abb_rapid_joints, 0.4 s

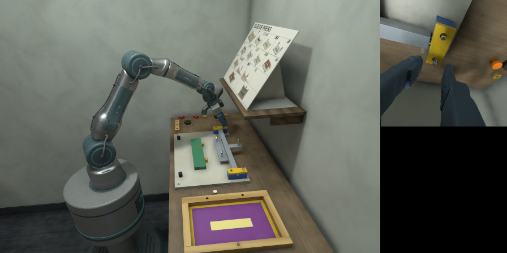R joints -26 29 95 -3 29 27, 649 290 891, 43 18 -88, -6 98 17, 37. Torso joints 23. Base. Camera 404 -854 1491, 4 88 -48, 100 -7 -6
MoveAbsJ [-25.7,28.8,94.5,-3.1,28.8,26.9], vmax, fine, tool0;
g_MoveTo 37.1;
Set_torso [22.9];
Set_base [0.0,0.0,0.0];

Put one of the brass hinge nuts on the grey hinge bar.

MoveAbsJ [-29.4,29.0,94.8,15.1,27.6,-9.5], vmax, fine, tool0;
g_MoveTo 38.8;
Set_base [0.1,0.0,0.0];
